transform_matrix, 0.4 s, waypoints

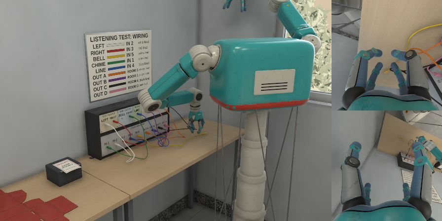R 480 -90 1517, 14 10 -98, -17 98 7, 126, tips 0 -73 123, 72 0 123, 0 72 123, -72 0 123. L 278 205 864, 14 -10 -98, -22 97 -13, 32, tips 0 22 123, 22 0 123, 0 -23 123, -23 0 123. Base. Camera -1316 776 1485, 93 -23 -29, -24 -97 -1
right matrix: -0.976 -0.165 0.144 0.480 -0.152 0.984 0.098 -0.090 -0.158 0.073 -0.985 1.517; gripper: 0.126; thumb: 0.000 -0.073 0.123; index: 0.072 0.000 0.123; middle: 0.000 0.072 0.123; ring: -0.072 0.000 0.123
left matrix: -0.966 -0.216 0.143 0.278 -0.232 0.967 -0.103 0.205 -0.116 -0.132 -0.984 0.864; gripper: 0.032; thumb: 0.000 0.022 0.123; index: 0.022 0.000 0.123; middle: 0.000 -0.023 0.123; ring: -0.023 0.000 0.123
base: 0.000 0.000 0.000

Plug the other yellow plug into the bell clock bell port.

right matrix: -0.976 -0.165 0.144 0.481 -0.152 0.983 0.098 -0.090 -0.157 0.074 -0.985 1.517
left matrix: -0.966 0.242 0.087 0.392 0.227 0.962 -0.154 0.093 -0.121 -0.129 -0.984 0.850; gripper: 0.031; thumb: 0.000 0.023 0.123; middle: 0.000 -0.022 0.123; ring: -0.022 0.000 0.123
